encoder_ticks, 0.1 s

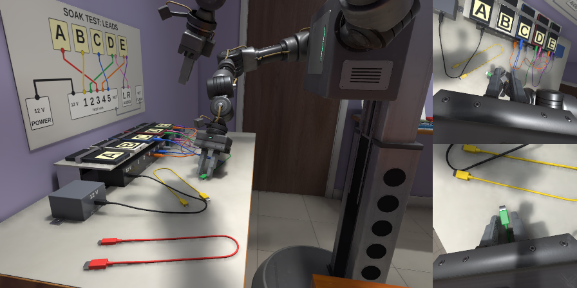R joints 78 -9 -111 83 -41 -20 -74, 458 182 19, 18 47 -87, 93 -36 0, 25. L joints 127 49 -115 129 -56 1 -5, 503 234 304, 39 -29 -88, 0 -95 31, 17. Torso joints 732. Base. Camera 314 873 321, 15 -95 -29, -99 -16 2
2936,1942,787,2995,1583,1819,1210,25,3492,2602,734,3514,1409,2054,1986,17,732,0,0,2048

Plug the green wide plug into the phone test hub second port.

2934,1941,786,2991,1585,1820,1207,25,3492,2602,734,3514,1409,2054,1986,17,732,0,0,2048
